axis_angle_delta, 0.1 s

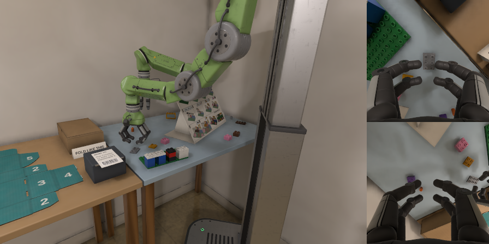R 500 -197 157, 0 0 -100, -30 95 0, 23, tips 18 -20 146, 18 19 146, -18 19 146, -18 -19 146. L 469 12 46, -1 0 -100, 100 0 -1, 23, tips 18 20 130, 18 -19 130, -18 -19 130, -18 20 130. Base. Camera 93 844 467, 18 -93 -34, -98 -20 3

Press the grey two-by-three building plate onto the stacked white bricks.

right position: 0.0 0.0 0.0; gripper: 2.6; thumb: 0.0 0.0 0.0; index: 0.0 0.2 0.0; middle: 0.0 0.2 0.0; ring: 0.0 -0.2 0.0
left position: 0.0 0.1 0.0; gripper: 2.2; thumb: 0.0 0.0 0.0; index: 0.0 0.0 0.0; middle: 0.0 0.0 0.0; ring: 0.0 0.0 0.0
base: 0.0 0.0 0.0
